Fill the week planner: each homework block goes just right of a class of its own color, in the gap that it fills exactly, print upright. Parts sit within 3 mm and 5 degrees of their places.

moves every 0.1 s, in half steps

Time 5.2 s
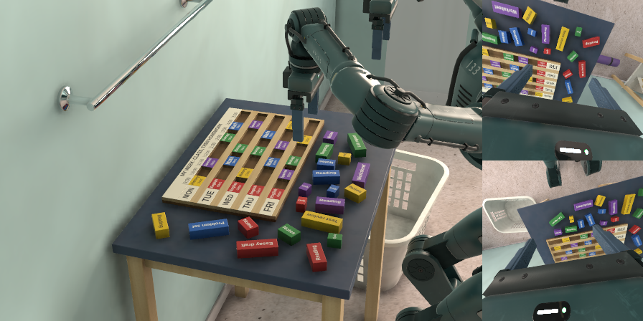C532 R577669649499600500467500406110e621626709 L529681580500600500468500405110e554640511

hold
B504502504
B515506514
B530513528
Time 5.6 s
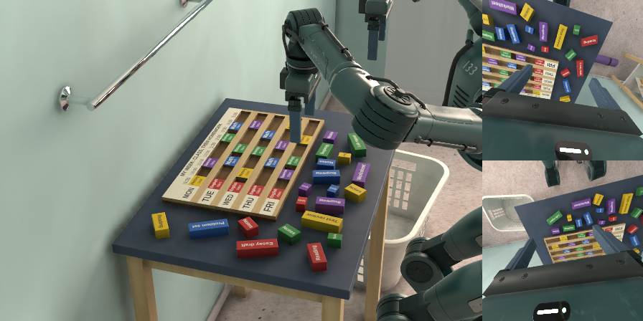C532 R572669647499600500469499405110e617626709 L525681577499600500470500405110e553640509

B542519539
B550522545
B550522546
B546521543
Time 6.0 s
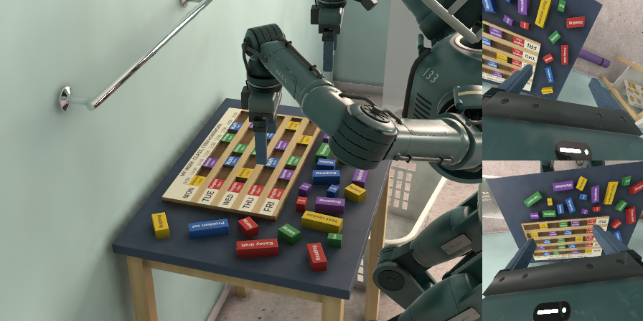C532 R543669634500600500482499402110e581626701 L506681558500600500483500401110e543640496

B538517536
B525511524
B511505511
hold
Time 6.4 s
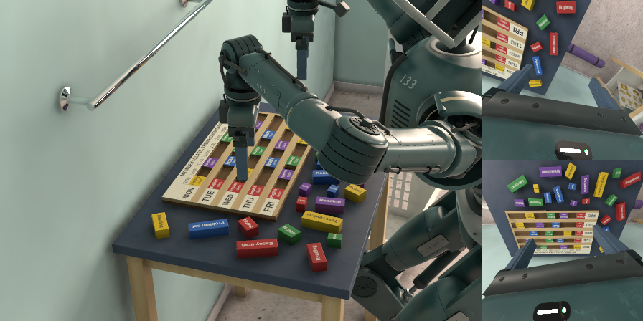C532 R530669626500600500488500401110e560626695 L498681548500600500489500401110e538640486

hold
hold
hold
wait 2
L500510502500500500460
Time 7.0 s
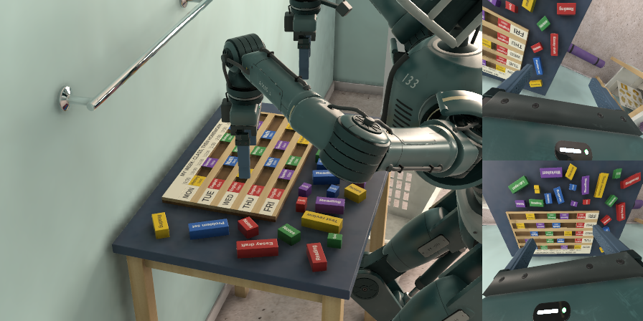C532 R531669627500600500488500401110e561626695 L499681549500600500489500401110e538640487

L500524502500498500460
L503558506500496500460
L504592512500494500460
L504622514500492500460e484542498
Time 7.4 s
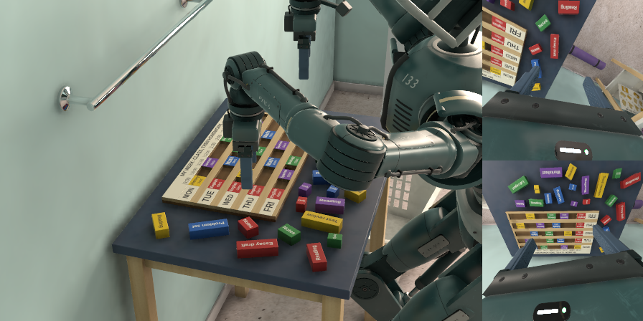C532 R531669627500600500488499401110e561626695 L499690550500600500491500400085e537644486

L504634516500492500462e482542503
L507628517500492500500e480544505
L507616517502492500500e479540511
L507592517502492500500
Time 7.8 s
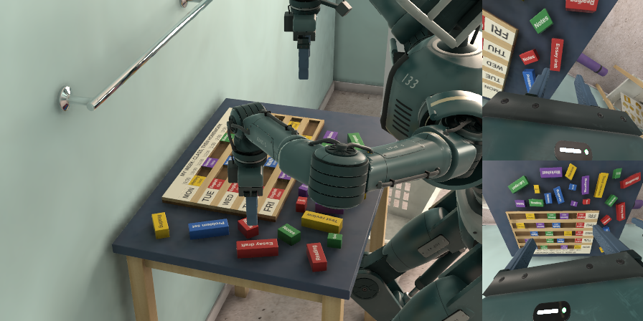C532 R531669627500600500488499401110e561626695 L500720554500600500498500400044e532653487

L507566517500492500500
L504542516500492500500
L504528514500492500500
L504522512500494502500
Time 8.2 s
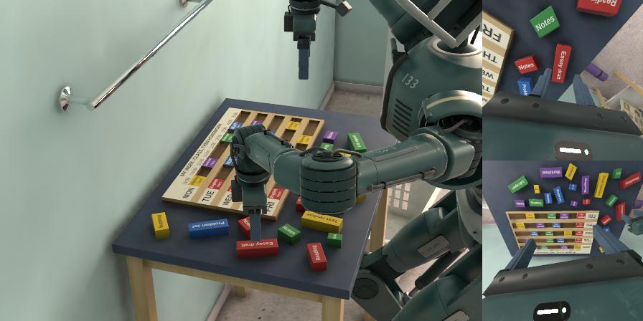C532 R531669627500600500488500401110e561626695 L501730557500600500503500400042e529657490

L503522508500496502500
L501520504
L500514502
hold
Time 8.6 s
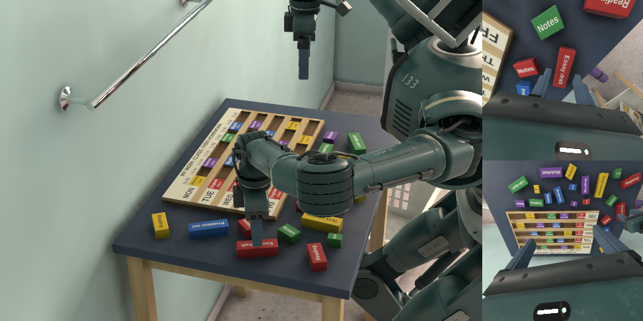C532 R531669627500600500488500401110e561626695 L501735558500600500506500400042e528659491

L500502500
hold
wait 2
L502508500500498498500
L502518500
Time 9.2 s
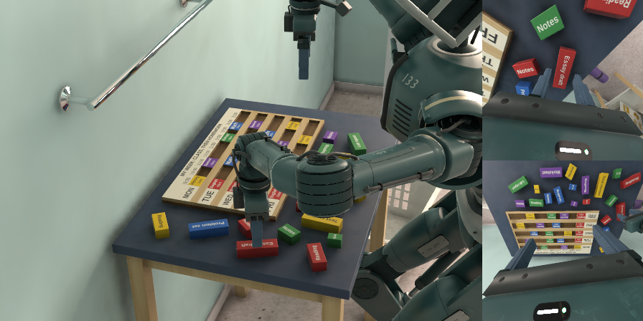C532 R531669627500600500488500401110e561626695 L501736558500600500506500400042e528660492

L500528498
L500530498
L500524500
L500514500
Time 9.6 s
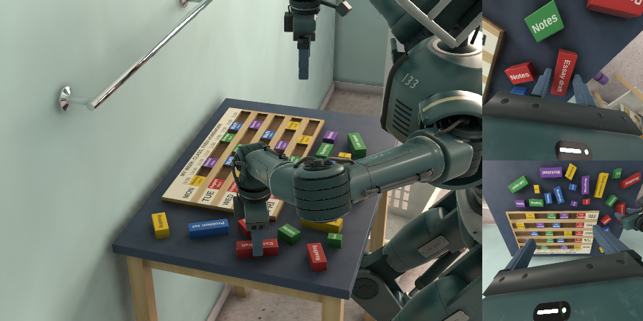C532 R531669627500600500488500401110e561626695 L501741558501600500506500400042e527663492

L500506500
hold
L500500500
hold
R500500500500500500460 L500500500500500500475
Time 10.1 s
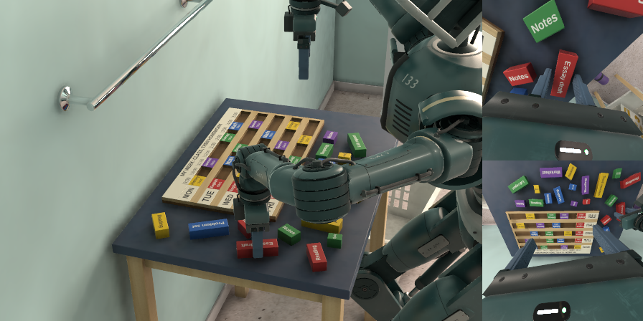C532 R531669627500600500488500401110e561626695 L501743558500600500506500400042e527663492

R500500500500500500460
R500500500500500500460
R500500500500500500460
R500500500500500500460
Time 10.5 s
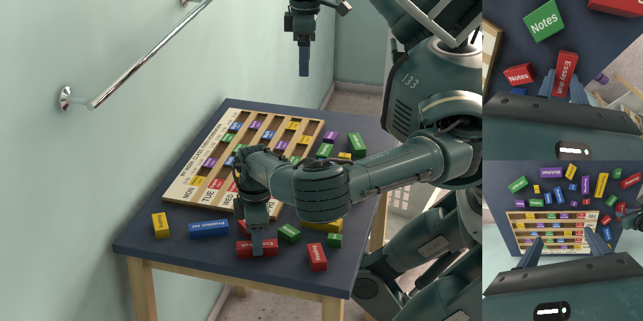C532 R531669627500600500488500401075e561626695 L501742558500600500507500400029e527663492

R500500500500500500460
R500500500500500500462
hold
hold
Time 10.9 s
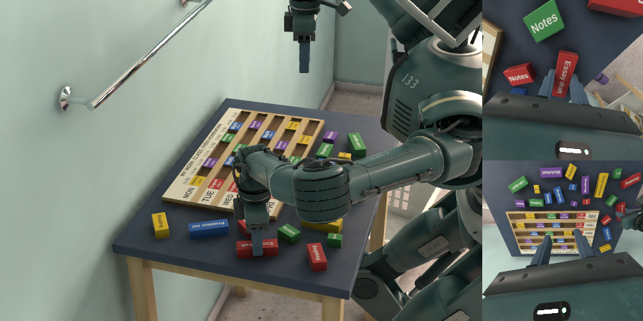C532 R531669627500600500488500401044e561626695 L501742558500600500506500400029e527663492

hold
hold
hold
L500496500
R501508494 L500474500e504480497
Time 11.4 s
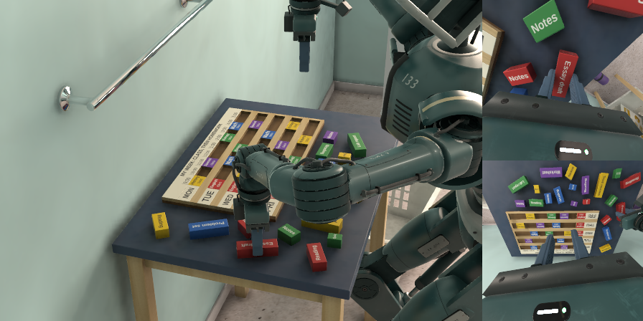C532 R531669627500600500488500401033e561626695 L501742558501600500506500400029e527663492

R504518485 L500448500
R507544467500502500500 L501444496
R511570448500504500500 L503452490
R512594432500506500500e455506454 L504468475
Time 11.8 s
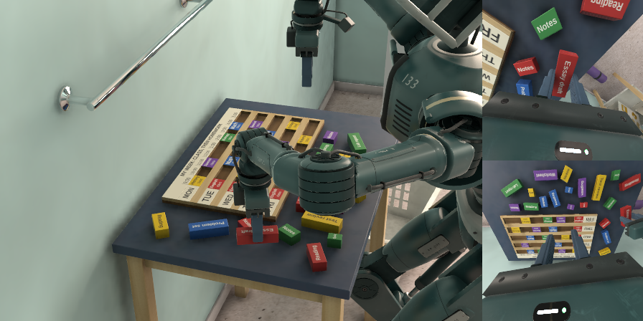C532 R532676622500600500487500401033e556627691 L502733557500600500506500400029e529658490

R515604423500506500500e447508439 L509482462
R517608419500504500500e443514427 L511492450
R516610417498504500500e441522416 L512494442
R516608417498504500500e443530413 L514494441
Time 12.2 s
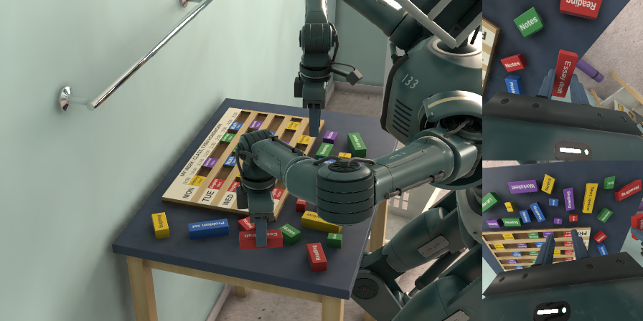C532 R535701603500600500483500402033e544630676 L504729547500600500506500400029e536657482

R518608417498504500500e447536401 L513494439
R516600417500506500500e455540397 L511494440
R514590415500506500500e465542398 L513494439500500500500
R514570417498504500500e476538404 L513494439
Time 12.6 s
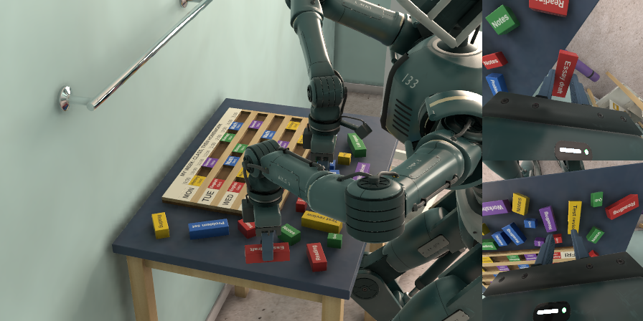C532 R538720587500600501479501402033e534639654 L506728536500600500506500400029e546659472

R514550417498504500500e487532409 L513494439
R513532423498506500500 L510496446
R512524432 L511496452
R508520446500504500500 L509496462
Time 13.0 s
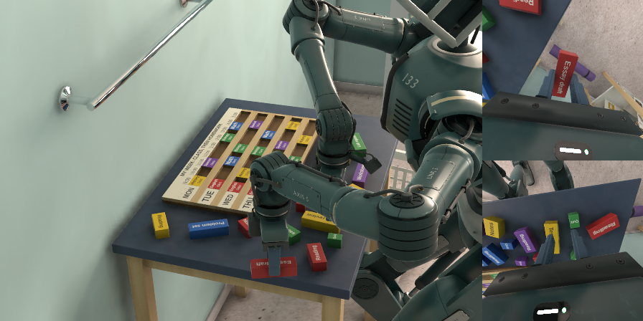C532 R541731569500600500476500403033e533645636 L509727522500600500506500400029e557661465

R507520463 L506496473
R503518479 L502498486
R501514492 L501500494
R500508498 L500500498
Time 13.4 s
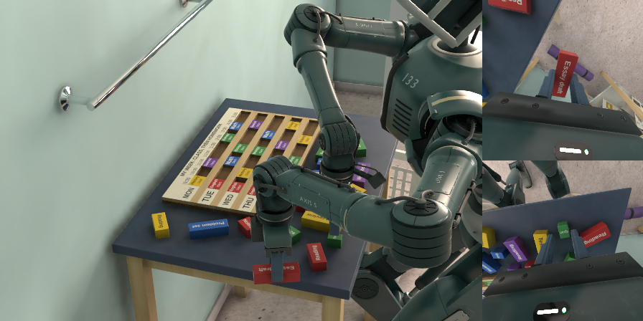C532 R542735563500600501475501403033e533648630 L510726519500600500506500400029e560662464

hold
hold
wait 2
R498510498500502500500
R498520498
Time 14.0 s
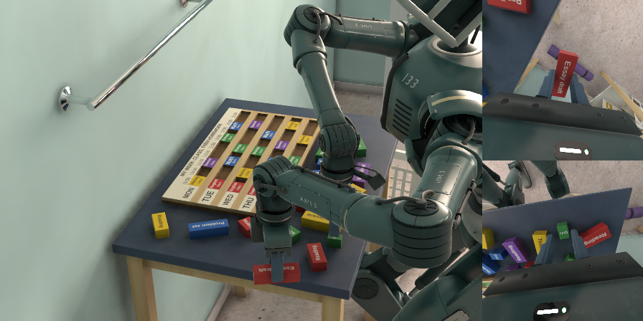C532 R542736563500600500474500403033e533649630 L510726518500600500506500400029e560662464

R498528498
R500530500
R500524500
R500514500e496516503
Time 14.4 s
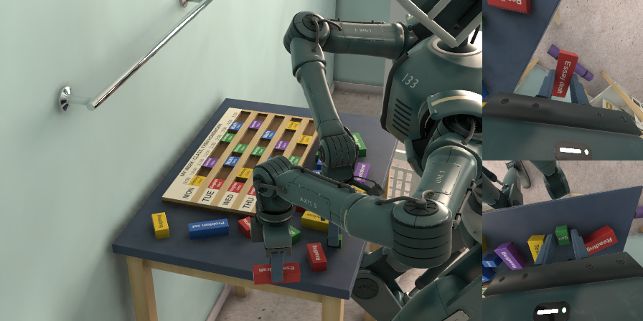C532 R542742563500600500474501403033e532652628 L510726518500600500506500400029e560662464

R500506500
hold
hold
R500500500498500500480
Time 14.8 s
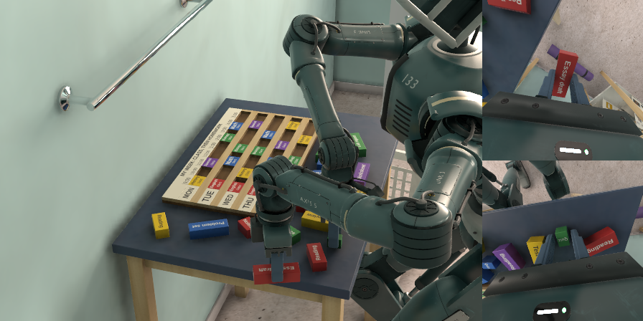C532 R542743563500600500474500403033e532653629 L510726518500600500506500400029e560663464

hold
R500500500
hold
hold
hold
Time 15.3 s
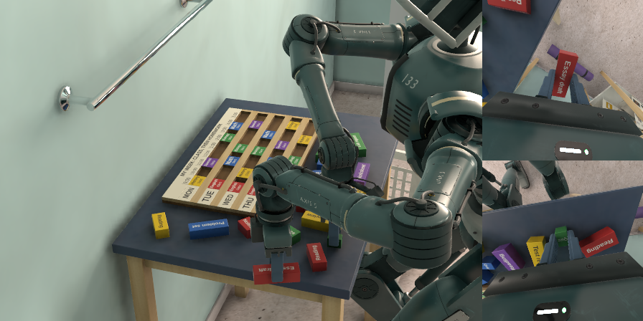C532 R542743563500600500474500403020e532653629 L510726518500600500506500400029e560663464

R500486500500500500490 L501500504500504500500
R500460500 L499500510500508500500
R497444505 L500500526500518500500
R494448513 L500502553500534500500
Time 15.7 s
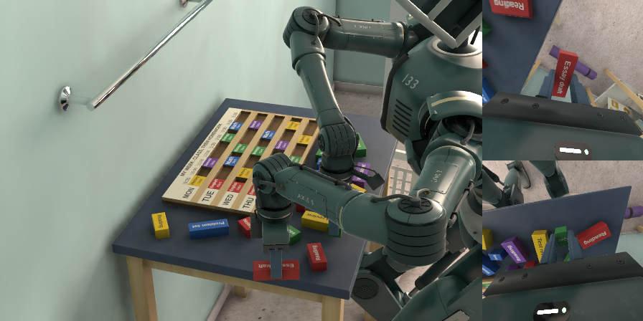C532 R542734564500600499474499403020e532650631 L510726522500600500496500400029e558662465

R485462535502502500500 L499502575500544500500e442476535
R471480565 L499504589500548500500
R457490591500502500500 L496504598500550500500
R449498610 L497504602502550500500
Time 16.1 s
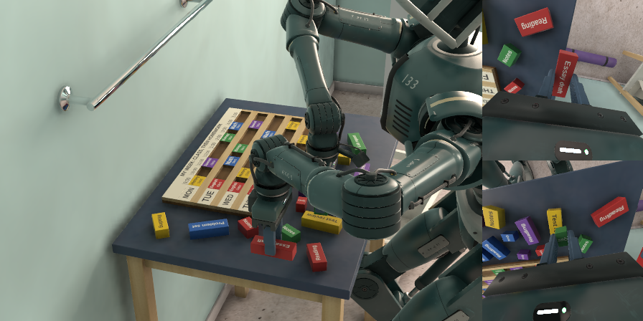C532 R536730576500600500473500404020e532646645 L510727539500600499465499406029e544658475

R447500619500502500500e509490616 L499504601502548500500
R445500623e519492616 L498504599500550500500
R445500621500502500500e526500611 L498504597500550502500
R443502621502504500500e534504606 L498504599502548502500
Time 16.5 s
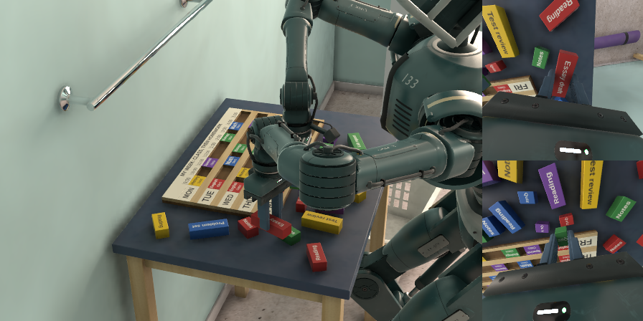C532 R523730605500600499471499404020e535645670 L509728563500600499430500428029e529656491

R443502623e539508599 L499504601502548500500
R445500621e543508591 L498504597500548500500
R443500621500502502500e546510582 L498504599500550500500
R445500619e547512572 L498504599502550500500
